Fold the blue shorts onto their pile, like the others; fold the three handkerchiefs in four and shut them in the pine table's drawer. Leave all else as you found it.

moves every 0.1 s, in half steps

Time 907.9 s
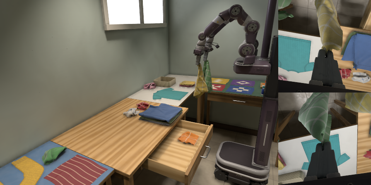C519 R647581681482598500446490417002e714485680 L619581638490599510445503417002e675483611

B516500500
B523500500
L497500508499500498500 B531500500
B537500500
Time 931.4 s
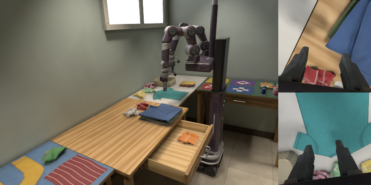C519 R580623745499600500446500416041e610504743 L551636646499600501478500403059e563510650

hold
hold
hold
hold
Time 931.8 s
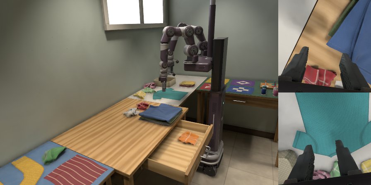C519 R578624746500600500446500416041e610503743 L549636647500600500478500403059e563510650

L503500501500494504500
L490504507501488506497
L482508509500482509500
L479510511498478514500
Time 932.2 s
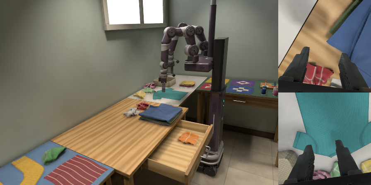C519 R579624746500600500446500416041e610503743 L547638648495600500488499401056e564512651

L479512511499476516500
L481512512502476517496
L481510512502476517500
L482508509502476517500
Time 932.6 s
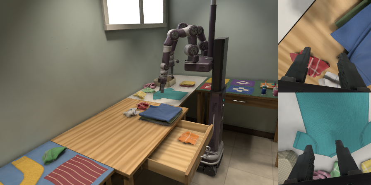C519 R579623746500600500446500416041e610503743 L542641650483598498507499400052e571517655

L487504506
L496500504502496504500
L498500501502496504500
L495502503502490508497e504508500
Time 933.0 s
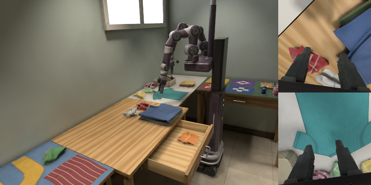C519 R579624746500600500446500416041e610503743 L540642651479598498512500401052e576520656

L490506507504486512500e493508504
L487510509506482513500e488510504
L485512510507480514500e486514503
L482512509506478517496e478514504
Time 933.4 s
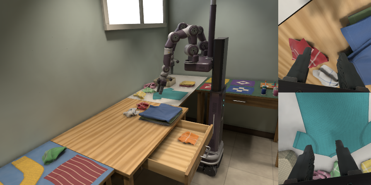C519 R579623746500600500446500416041e610503743 L536645652470595497527506404045e573522656

L484516508507476519500e475518504
L484516508509476518500e475520504
L487516509510476515500e475522504
L487514506512476514497e475522504
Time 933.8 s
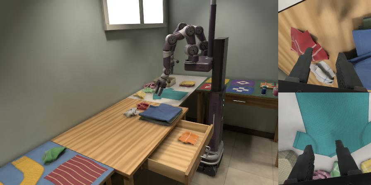C519 R579624746500600500446500416041e610503743 L532649654459591497543516411042e567527657

L487516506512476514500e476524501
L487516506512476514500e473528500
L487518506514478515500e470530499
L489518505514478515497e477534498
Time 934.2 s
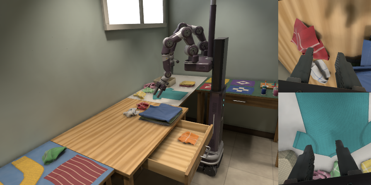C519 R579624746500600500446500416041e610503743 L529652655451587498554528421042e561533657

Re501502502 L490518507514478515500e487534500
L490518507516480514500
L492518506519480515500
L491518504519480515497
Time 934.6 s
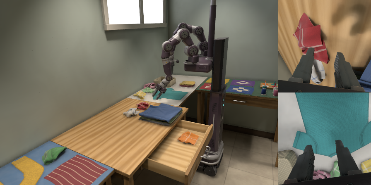C519 R579623746500600500446500416041e610503743 L526658657441581500563546437036e559541657

L489518505519482515500
Re498500501 L489518505520482513500e488538495
L491518504521482512500
L491518504521484512500
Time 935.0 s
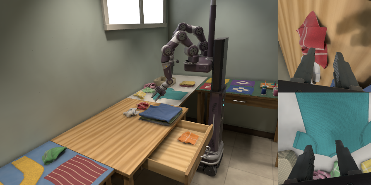C519 R579624746500600500446500416041e610503743 L523662658435576503566558452036e558549656

L491520504523484511500
L491520504525484510497
L490518503525486510500
L492516502524488508500
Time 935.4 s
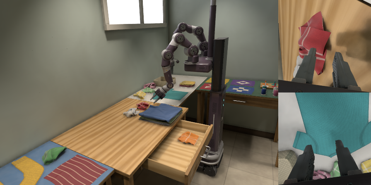C519 R579623746500600500446500416041e610503743 L520667659428569509565571474033e558557654

L492516502521490507500
L494512501519492506500
L498508501516496505500
L501504502511498504500
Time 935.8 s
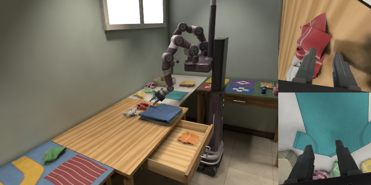C519 R579623746500600500446500416041e610503743 L519670659425565514563576487033e558564651

hold
hold
L501500502500500504500
L500502500500498509500
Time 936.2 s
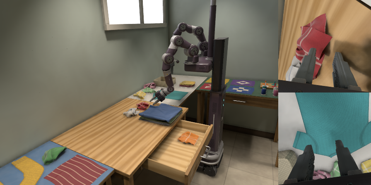C519 R579624746500600500446500416041e610503743 L518671659423562514561578489033e558565650

L500502500502498513500
L502504499502498517503
L500504500502496517500
L500502500502496517500
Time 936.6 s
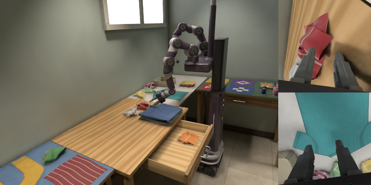C519 R579623746500600500446500416041e610503743 L518672659416553513552585491036e560572650

L500498500503498519500
L502498499502498517500
L502498499501498511500
L501498502501498506500
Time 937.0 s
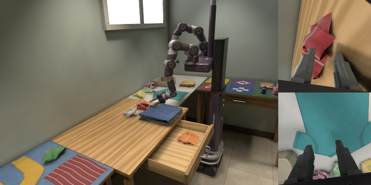C519 R579624746500600500446500416041e610503743 L517672659411545513544589493036e562578650

L495498503
L490498503
L486498503
L482498504
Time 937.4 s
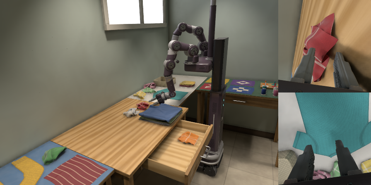C519 R579624746500600500446500416041e610503743 L514672659411543512543590493036e562578651

L479498506
L478498504
L479496504
L482496504
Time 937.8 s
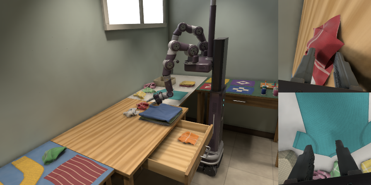C519 R579624746500600500446500416041e610503743 L509672660411544512543590493036e560578653

L486498503
L489498501
hold
hold
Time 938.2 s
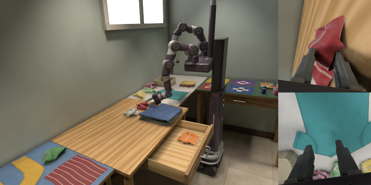C519 R579624746500600500446500416041e610503743 L507672661411544512543590493036e559578654

hold
L506498499
L510498497
L513498496
L513498496
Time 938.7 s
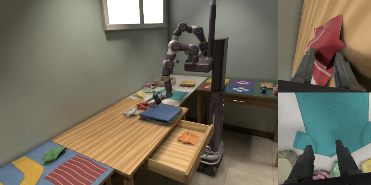C519 R579624746500600500446500416041e610503743 L508672660411544512543590493036e560578653

L511498495
L506500495
L501500493
L496498491
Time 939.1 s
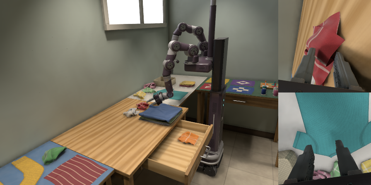C519 R579623746500600500446500416041e610503743 L509672659411544513543590494036e560578651

L491498491
L491498496
L490498498
L487498502
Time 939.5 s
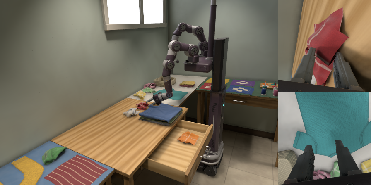C519 R579623746500600500446500416041e610503743 L508672657411544513543590493036e560578650

L487498504
L487498506
L490498507
L492498506
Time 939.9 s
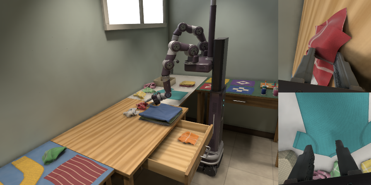C519 R579623746500600500446500416041e610503743 L505672658411544512543590493036e559578652

hold
hold
hold
hold
L501496502500500500495
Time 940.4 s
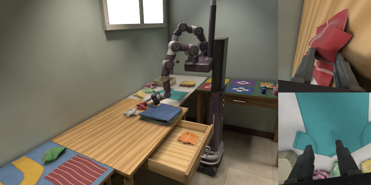C519 R579624746500600500446500416041e610503743 L504672659411544512543590493036e558578652

L498492501500500500490
L498488501
L500488500500500500490
L503488501500500500490
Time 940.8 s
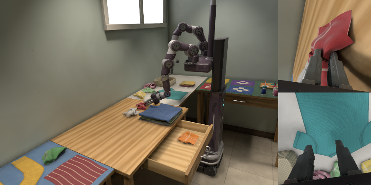C519 R579624746500600500446500416041e610503743 L503671659411544512544590493016e558577652

L504488500500500500495
L504488500
L504490500501500502494
L504490500501500502494
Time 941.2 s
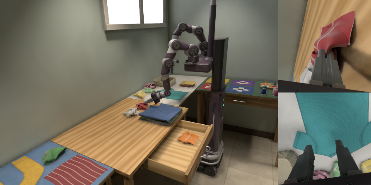C519 R579624746500600500446500416041e610503743 L504669659411544513543590494002e558575652

L506492499
L504494500
hold
hold
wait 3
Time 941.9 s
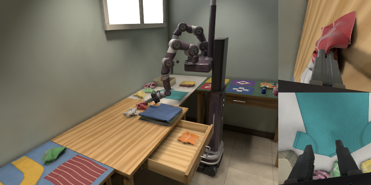C519 R579624746500600500446500416041e610503743 L504668659411544513543590494002e558574652

Re498500501 Le479500497
Re496500502 Le463500494
hold
hold
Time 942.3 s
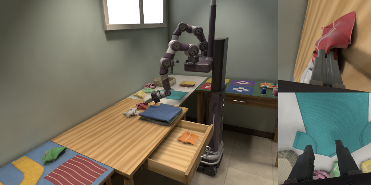C519 R579624746500600500446500416041e610503743 L504668659411544513543590494002e553574651

hold
L503492501496498497500
L503486501495496494500
L501480502496494491500
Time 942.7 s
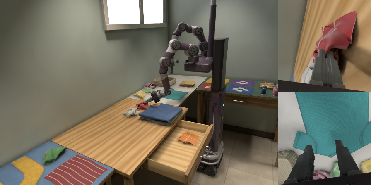C519 R579623746500600500446500416041e610503743 L504667659412546510545589493002e553571653

L500474500495494489500
L501468502494496487500e449450514
L499466503494496487500e431450514
L497464504494496487500
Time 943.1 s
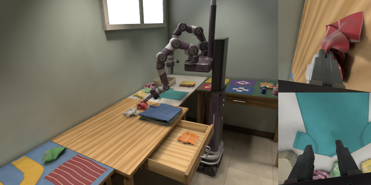C519 R579623746500600500446500416041e609503743 L504661659416554505554584491002e544561656

L497462504494498487500
L500460504494500487500
L498458505493500486500
L497454508489504483500
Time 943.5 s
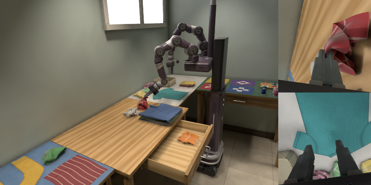C519 R579624746500600500446500416041e609503743 L503652660422563502562577487002e542548659

L497450508487508479500
L497446508489510479500
L496444511489510479500
L497442513489512479500
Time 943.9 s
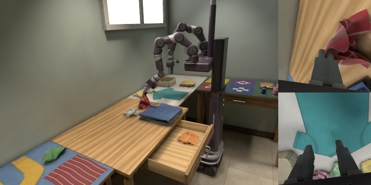C519 R579624746500600500446500416041e609503743 L503643661431573501571567478002e544529662

L497440513490514480500
L496440511492514479500
L496442511492514479500
L498446510490516480500
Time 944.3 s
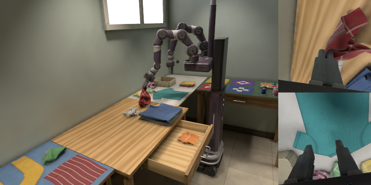C519 R579624746500600500446500416041e609503743 L502630663443582501577554466002e549513663

L498448510489518483500
L501448511488522486500
L503448510487524488500
L502450508487526488500
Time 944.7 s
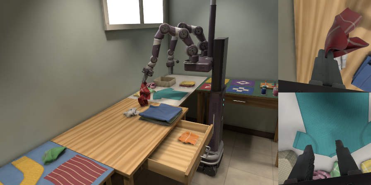C519 R579624746500600500446500416041e609503743 L502618666454589502576540449002e555503664

L501452506487526488500
L501460506490522489500
L502468508494518492500
L500472509495516494500
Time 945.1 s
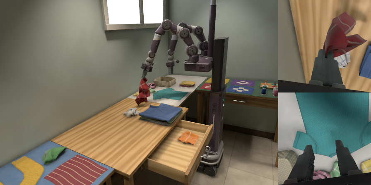C519 R579624746500600500446500416041e609503743 L502610667461592503569531434002e559496664

L503474505493516495500
L506468504489520492500
L508462507490524489500
L505458511490528489500
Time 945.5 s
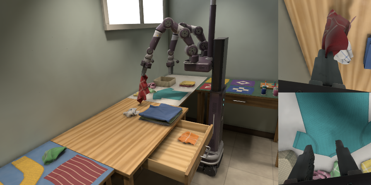C519 R579624746500600500446500416041e609503743 L502603668468595502559522423002e562492664

L504460509490528489500
L506464508492528488500
L506468508493528490500
L504468509493530495500
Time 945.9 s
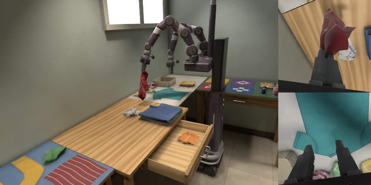C519 R579624746500600500446500416041e609503743 L503595670476597502543512410002e565489665

L505468511492530497500
L505470511493530499500
L505470511493530499500
L504470509493530499500
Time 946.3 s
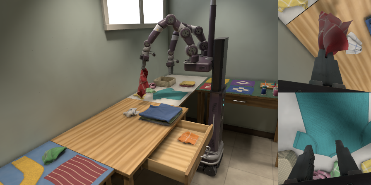C519 R579624746500600500446500416041e609503743 L503590672477597502523507403002e568487665

L504472509495530498500
L505474511495530498500
L505474511493530499500
L506476513492530497500
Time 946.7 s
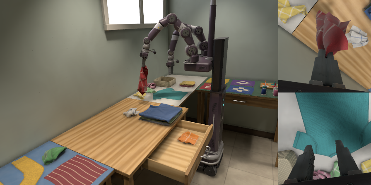C519 R579624746500600500446500416041e609503743 L504584674479598502501503400002e571485666

L508478512494530496500
L507478510495530498500
L507480510495530498500
L507484510495526498500
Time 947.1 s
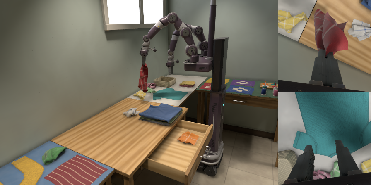C519 R579624746500600500446500416041e609503743 L505579676481598502475497403002e572484667

L506486508496522500500
L505490506497516499500
L504494504499510498500
L504496503
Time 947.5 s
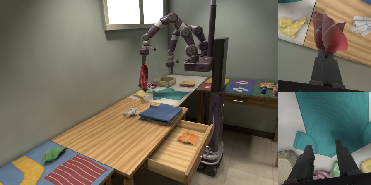C519 R579624746500600500446500416041e609503743 L505577678483598502463496407002e573483667

L504496500500502500500
hold
hold
L503498501
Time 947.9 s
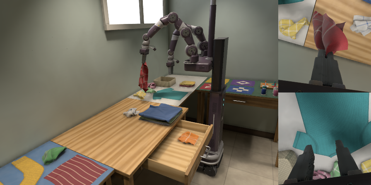C519 R579624746500600500446500416041e609503743 L505577678483598503461496408002e573483667

hold
hold
hold
hold
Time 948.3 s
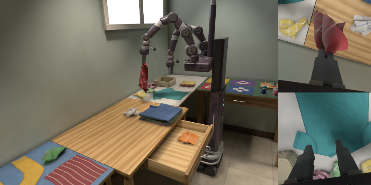C519 R579624746500600500446500416041e609503743 L505577678483598503462496408002e573483667

hold
hold
hold
hold
hold
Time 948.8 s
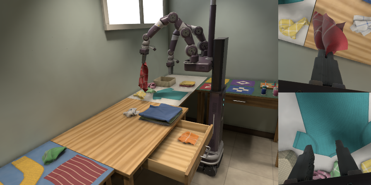C519 R579624746500600500446500416041e609503743 L505577678483598503462496408002e573483667

B498500500
B491500500
B479500501
B466500501
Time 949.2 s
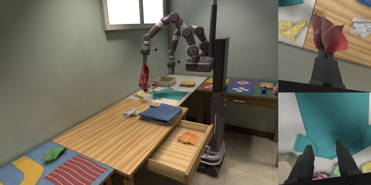C519 R583624743500600500446500416041e613503740 L509578675483599502462496408002e577483664

B455499502
B446499502
B441499502
B438500502
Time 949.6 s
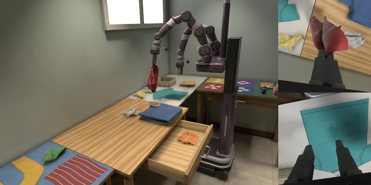C519 R604623728500600500446500416041e632503728 L531577660483598503462496407002e596483652

B437500502
B439499502
B444499502
B451499502
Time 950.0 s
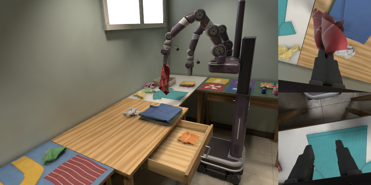C519 R623623716500600500447500415041e653503714 L551577647483598503463496407002e618483637

B461500502
B473500501
B486500500
B496501500
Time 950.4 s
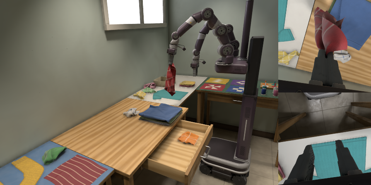C519 R634623708499600500447500415041e664503707 L562577639482598503463496407002e629483630

B500504500
B501509500
B500515500
B500520500
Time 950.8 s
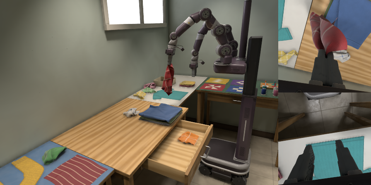C519 R631624706500600500447500415041e662503704 L558577637483598502463495407002e627483627

B500525500
B501529500
B501534500
B500538500
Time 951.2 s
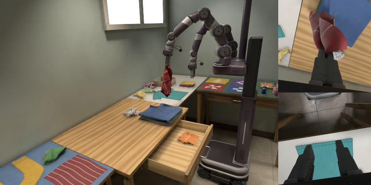C519 R623624694500600500447500415041e655503693 L551577625483598502463496407002e620483617

B500542500
B501546500
B501550500
B500554500
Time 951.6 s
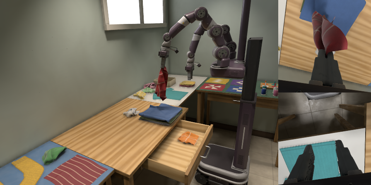C519 R612623676500600500447500415041e644503676 L540577608483598502463496407002e609483600

B500557500
B501559500
B501562500
B501565499
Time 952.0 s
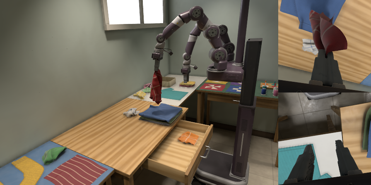C519 R599624657500600500447500415041e630503655 L527577588483598502463496407002e595483578

B501566499
B501568500
B501569500
B501570500
